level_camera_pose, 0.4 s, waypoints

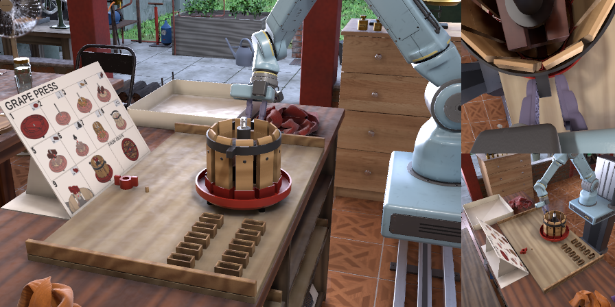R 67 451 1325, -15 88 -45, -95 -1 30, 21. Base. Camera 621, 0 37 93, 100 0 0
R517613581485588455405499530021 B500500500

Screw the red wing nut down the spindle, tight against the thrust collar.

R517611581485588455405499530021
